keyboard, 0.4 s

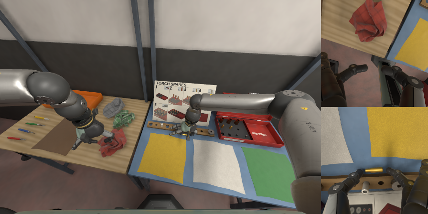R 173 647 385, 2 99 10, -99 0 15, 55, tips 0 -37 145, 23 102 129, 0 35 147, -23 103 129. L -268 457 229, -1 100 0, 100 1 10, 28, tips 0 24 129, 23 -102 129, 0 -22 130, -23 -103 129. Base. Head 0 45. Camera 669, 0 71 70, 100 0 0

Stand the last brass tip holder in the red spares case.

R> f4 middle 0 1 0
